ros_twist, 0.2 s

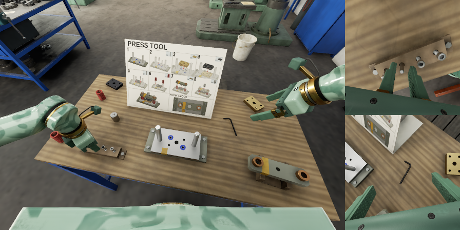R 421 -307 186, 36 34 -87, 70 -71 1, 110. L 342 300 50, 0 0 -100, -71 -70 0, 24. Base. Head 0 54. Camera 125 0 548, 59 0 -81, 0 -100 0

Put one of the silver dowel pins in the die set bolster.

right_twist: {linear: {x: 0.000, y: 0.000, z: 0.000}, angular: {x: 0.00, y: 0.00, z: 0.00}}
right_gripper: {position: 0.110}
left_twist: {linear: {x: -0.001, y: 0.001, z: -0.003}, angular: {x: 0.00, y: 0.00, z: 0.00}}
left_gripper: {position: 0.000}
cmd_vel: {linear: {x: 0.000, y: 0.000}, angular: {z: 0.00}}
head: {pan: 0.00, tilt: 0.00}
